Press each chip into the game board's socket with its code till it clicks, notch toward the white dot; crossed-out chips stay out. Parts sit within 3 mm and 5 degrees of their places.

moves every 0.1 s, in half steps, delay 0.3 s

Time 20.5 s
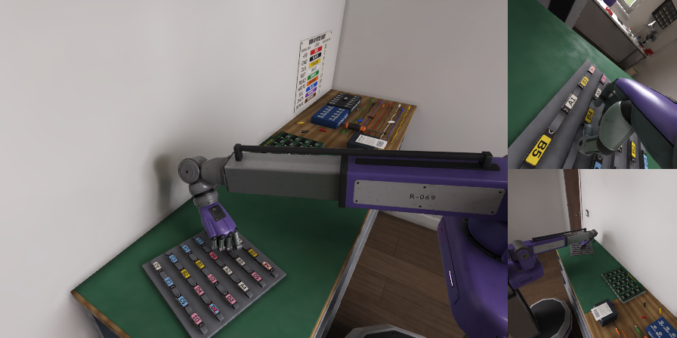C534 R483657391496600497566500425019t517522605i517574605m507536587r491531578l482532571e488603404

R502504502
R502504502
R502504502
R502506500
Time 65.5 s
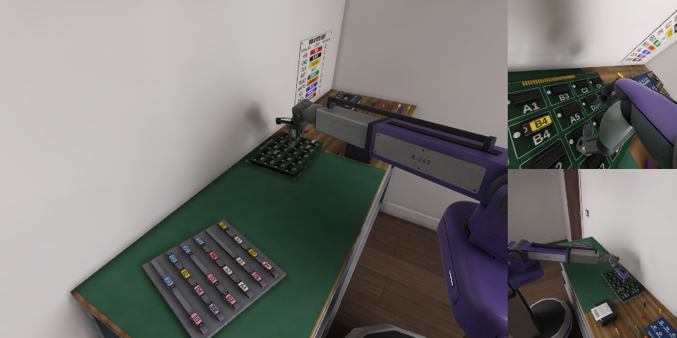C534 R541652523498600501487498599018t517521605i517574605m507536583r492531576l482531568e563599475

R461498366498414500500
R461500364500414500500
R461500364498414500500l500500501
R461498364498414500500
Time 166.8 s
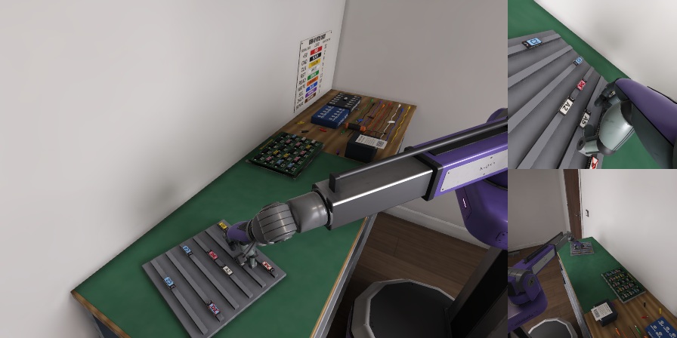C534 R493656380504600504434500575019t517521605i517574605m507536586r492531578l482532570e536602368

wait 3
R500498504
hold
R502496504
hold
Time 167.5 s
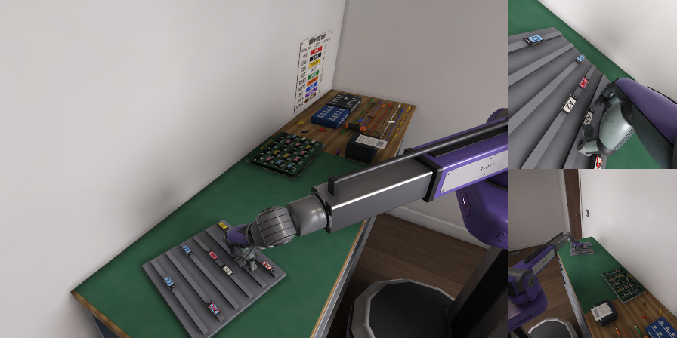C534 R493656380504600503434500575019t517521605i517574605m507536586r492531578l482532570e537603368

hold
hold
R502506500
R502514498
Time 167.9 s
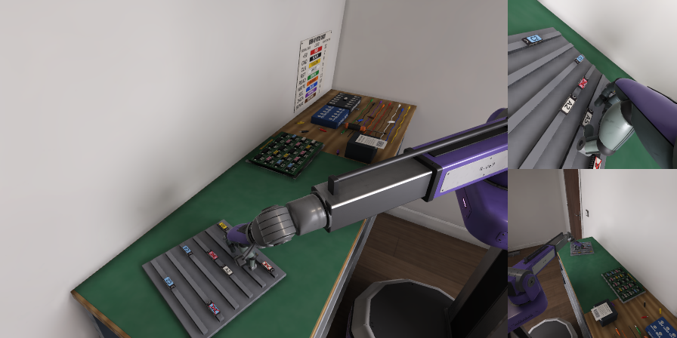C534 R493656380504600503434500575019t517521605i517574605m507536586r492531578l482532570e537602369

R502514498
R500510500t500502499i500498500
Rt500505499i500495500
hold
Rt501504500i501495500
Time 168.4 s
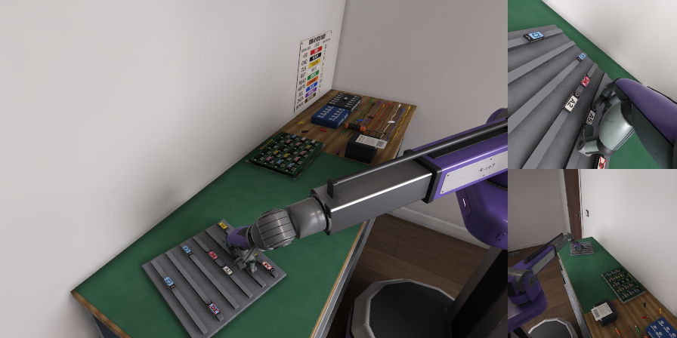C534 R494659380504600503434500575019t517521605i517574605m507536586r492531578l482532570e537605368

Rt500501500i500498499
Rt500506498i501493497m500499497r500499496l501500498
Rt500505498i501494497m500498496l501499496
R502490502t501504499i501495499m500498496r500499496
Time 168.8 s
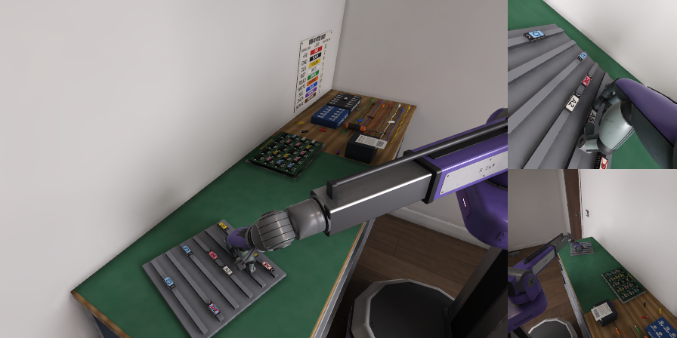C534 R493659380503600503434500575014t517525604i517571605m507536586r492531578l482532570e536605368

R502480504t501505498m500499496r500499496l501499497
R505466509500498500500t501506498i501494498r500499496l501500497
R509458525500492500500t500507498i501493498m500499497r500499496
R519464566498478500500t500507498i501492497m500499497r500499496l501500498
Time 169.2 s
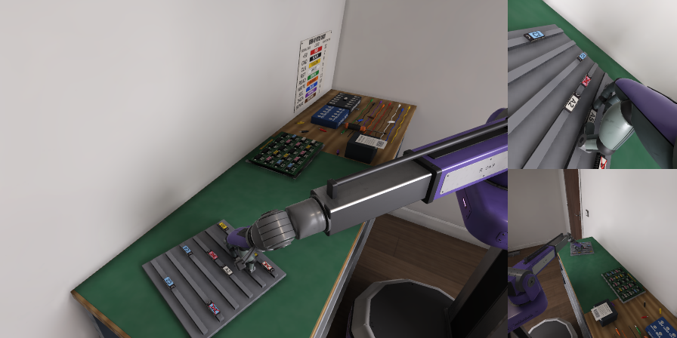C534 R493658380503600503434500575011t517525604i518569605m507534582r492530574l482531566e537604368

R528480608498462500500t500508497i501491496m500499497
R535492633496456500500
R538496639496454502500t500510496i502489495m500500498r500500497l501500499
R537498637498454502500
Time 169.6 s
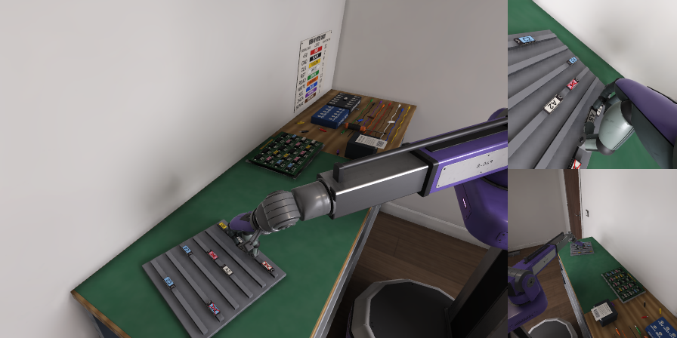C534 R497652392503600503424500565011t518526604i517569605m507533578r492529570l483531563e543598382

R537498637498452502500t500511496i502488495m500500497r500500497l501500498
R538498639498452500500
R537498637498454500500t500512496i502487494m500500497r499500497l501500498
R535498637498454500500t501513495i503486493r499500497
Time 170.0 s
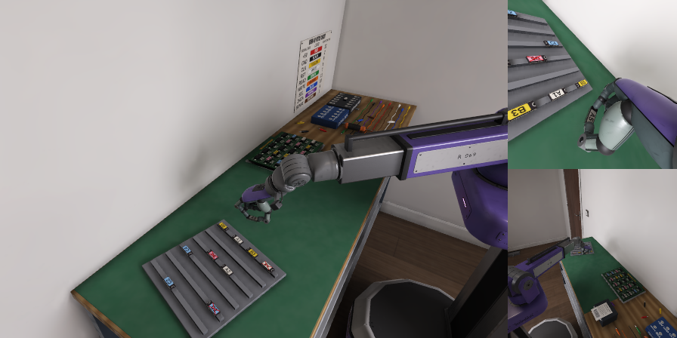C534 R504651420502600502407501536011t518526604i517569605m507533575r492529568l483531561e556598414

R535498635498454500500i503485493m500500498r499500497l500500498
R535498635498452500500
R535498637498452498500t500514494m500499498r500500497
R535498637498452498500
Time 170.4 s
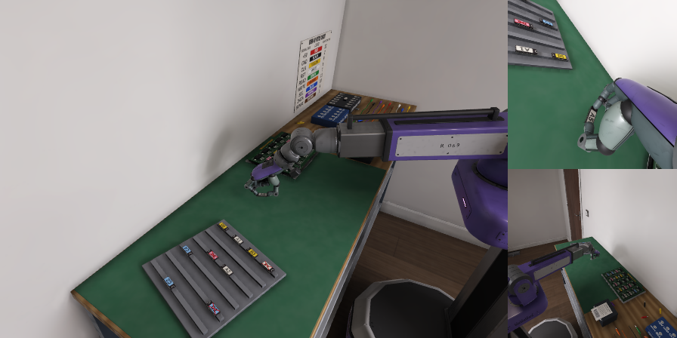C534 R512651447501600500400501505011t518525605i518569605m507533572r492529566l483531558e563598444

R535498637498452498500
R535498637500452498500
R535498637500452498500
R535500637500452498500
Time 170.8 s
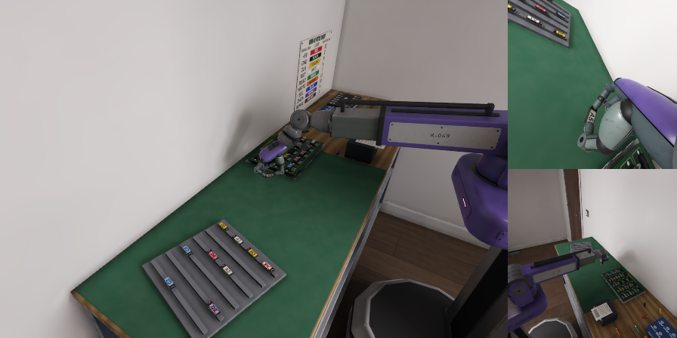C534 R519651475502600499404502472010t517525605i518569606m507532571r492529564l482531557e566598476

R535500637498452498500
R535498635500454496500
R535498635500454496500
R532500623500458496500
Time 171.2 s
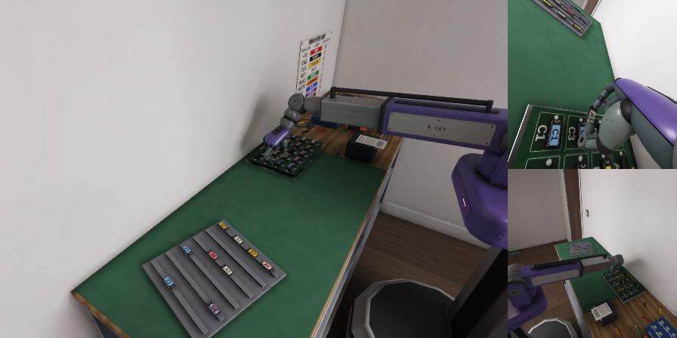C534 R527651503503600498419502441010t517526605i518569606m507532570r492529564l482531557e565598507

R528504608500462498500
R518510568502474498500
R510516533502488498500
R503514508
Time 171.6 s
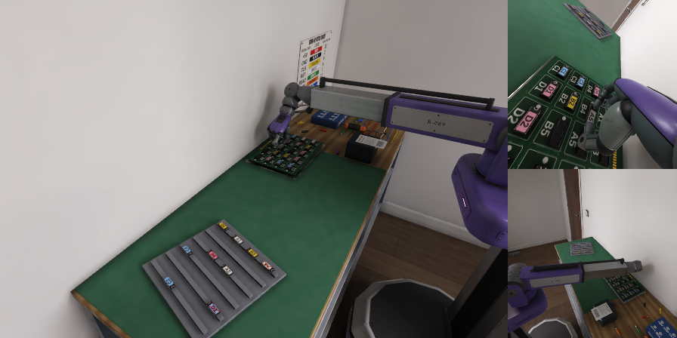C534 R533652528505600499440502420010t517526605i518569606m507532570r492529564l482531557e562599535

R502508500
R502504498
hold
R500498500500498500500
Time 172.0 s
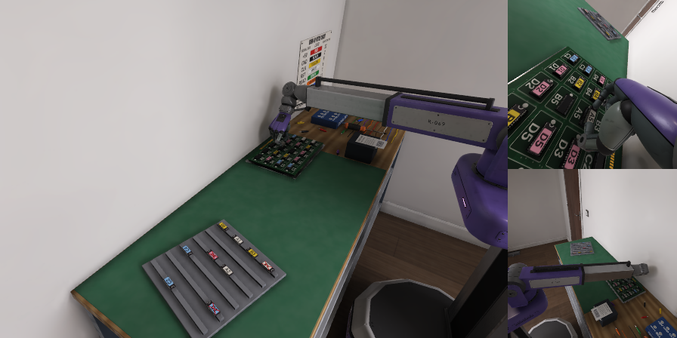C534 R535655533506600499445503417010t517526605i518569606m507532570r492529564l482531557e562601540

hold
hold
R502500496
R502504496
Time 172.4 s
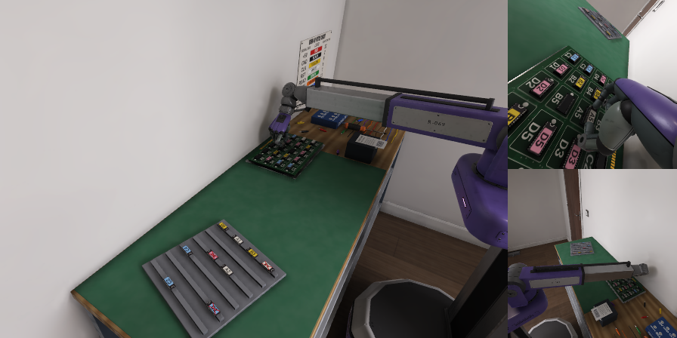C534 R535655533506600499445503416010t517526605i518569606m507532570r492529564l482531557e561602540

R502506496
R502506498
R502508500
R502510500
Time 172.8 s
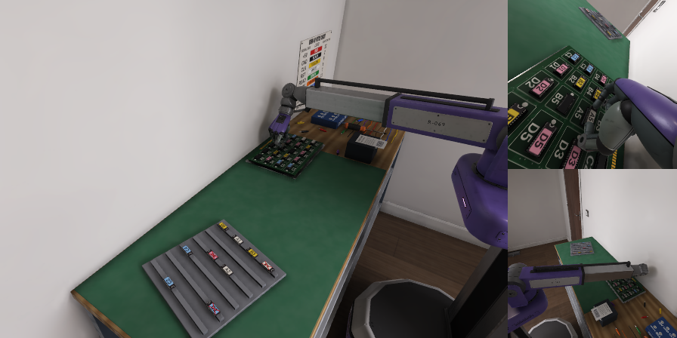C534 R535656532506600499445503416010t517526605i518569606m507532570r492529564l482531557e561602540

R502512500
R502514498
R502520500
R502526500500500498500
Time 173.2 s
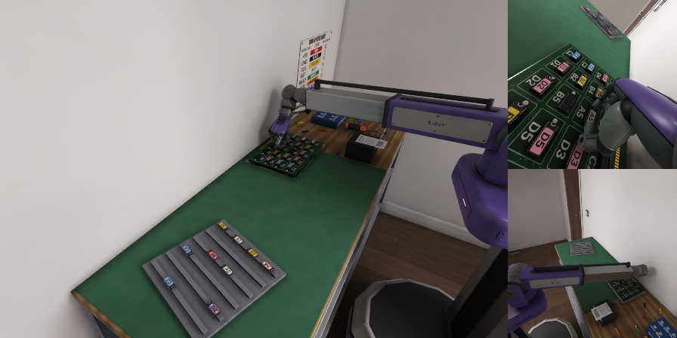C534 R535658532506600499445503416010t517525605i518569605m507532570r492529564l482531557e561604540

hold
R502524500
hold
hold
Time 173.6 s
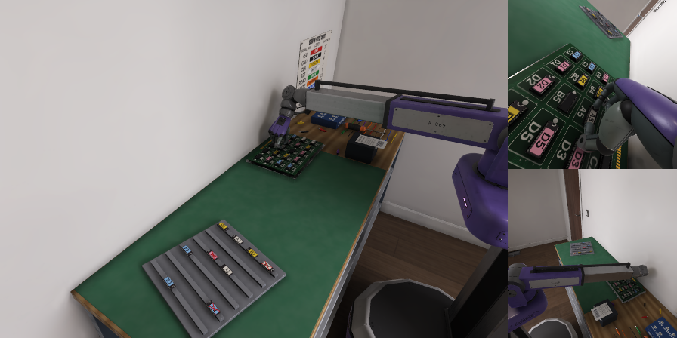C534 R535658532506600499445502416011t517525604i518569603m507532570r492529564l482531557e561605540

R502510500
R502500500t501511496i501490497l501500500
R502492500t500504499i500497499r500500499
R502484498t500500499i500500499r500500501l500500501
R499470490502504500500t500499499i500501499r500500501l500500501
R493460473502508502500t500497500i500503500m500500503r500500502l500500502
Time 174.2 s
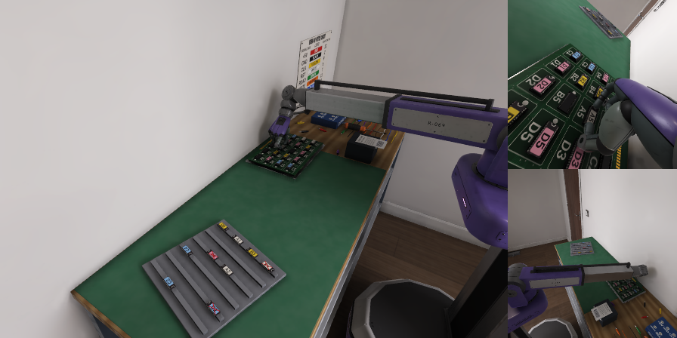C534 R535658532506600499445503416011t517525605i518569604m507532570r492529564l483530557e561604540

R483470434500522502500t499496501i499504502m500502508r500500505l500500502
R472484394500534504500t500497501i499504502m500502509r499502509l500501508
R466494373502542504500m500503509r499502509
R465496367504544504500m499502508r499502507l500501507
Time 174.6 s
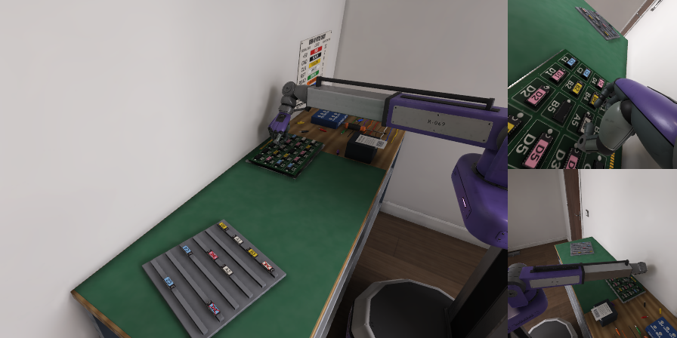C534 R532652526506600499439503421014t517523604i518571604m507533574r492529567l482530559e561599533

R465498369503544506500i500501500m499502506l500501506
R465498369503544506500r500501502
R463498369504542504500m500501502
R463498369504542504500l500501502
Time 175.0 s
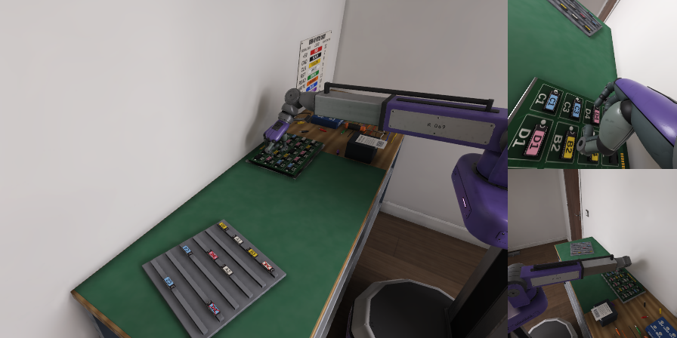C534 R525651500503600500419503442018t517521605i517574605m506535584r491531577l482531568e564598504

R463498369504544504500
R465498369504544504500
R465498369504542504500
R463498367504542504500
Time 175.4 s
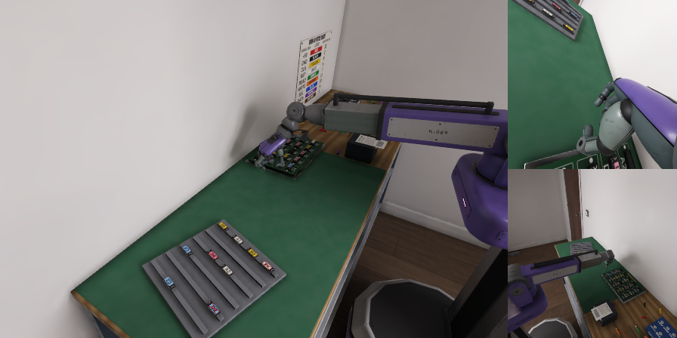C534 R516651473502600503405503470019t517521605i517574605m506536586r491532578l482532570e563597473

R463498369504544504500
R463498369504544504500
R463498371504544502500
R463498369504544502500
